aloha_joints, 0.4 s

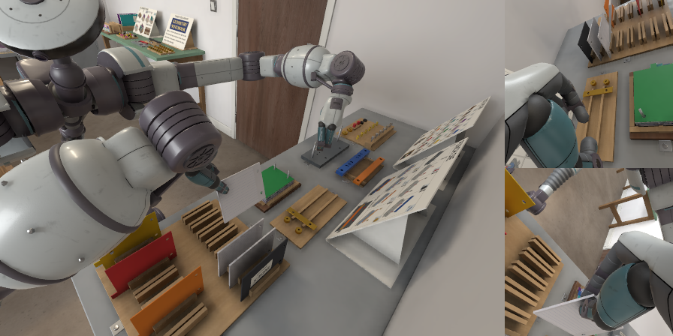R joints 119 27 -62 100 -61 88 79, 647 87 205, 26 49 -83, -96 25 -15, 0, tips 21 50 152, 26 67 155, 9 55 79. L joints 130 75 -81 87 120 -81 -54, 713 488 161, 0 0 -100, -38 93 0, 12, tips 24 -35 133, 26 -81 135, 8 -54 93. Torso joints 273. Base. Camera 948 -196 584, -47 63 -62, 77 64 6
[2.268, 1.303, -1.410, 1.526, 2.099, -1.406, -0.947, 0.10, 0.024, -0.035, 0.133, 0.026, -0.081, 0.135, 0.008, -0.054, 0.093, 2.076, 0.468, -1.079, 1.747, -1.062, 1.541, 1.380, 0.00, 0.021, 0.050, 0.152, 0.026, 0.067, 0.155, 0.009, 0.055, 0.079, 0.273, 0.000, 0.000, 0.000]

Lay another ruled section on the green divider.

[2.268, 1.303, -1.410, 1.526, 2.099, -1.405, -0.947, 0.10, 0.024, -0.035, 0.133, 0.026, -0.081, 0.135, 0.008, -0.055, 0.092, 2.139, 0.414, -1.150, 1.903, -1.301, 1.461, 1.433, 0.00, 0.025, 0.069, 0.145, 0.029, 0.048, 0.146, 0.009, 0.054, 0.079, 0.273, 0.000, 0.000, 0.000]
